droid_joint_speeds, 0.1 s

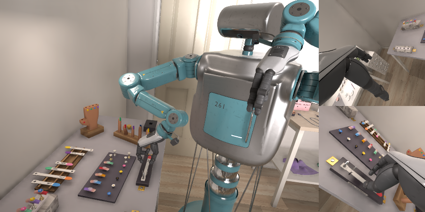R joints 77 37 -102 124 44 -112 148, 391 -208 46, 0 0 -100, 52 -85 0, 11, tips 15 28 124, 15 66 126, 6 44 73. L joints 113 39 -61 130 86 -112 86, 385 139 393, 0 0 -100, -100 0 0, 96, tips 15 12 123, 21 -106 124, 4 -106 125. Torso joints 301. Base. Camera 900 227 532, -74 -57 -35, -63 77 7

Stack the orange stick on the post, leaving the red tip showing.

[0.37, 0.32, -0.04, 0.06, -0.01, 0.28, -0.90, 0.88, 0.000, 0.000, 0.000, 0.000, 0.000, 0.000, 0.000, 0.000, 0.000, 0.00, -0.01, 0.00, -0.01, 0.00, 0.00, 0.00, 0.00, 0.000, 0.000, 0.000, 0.000, 0.000, 0.000, 0.000, 0.000, 0.000, 0.000, 0.000, 0.000, 0.00]
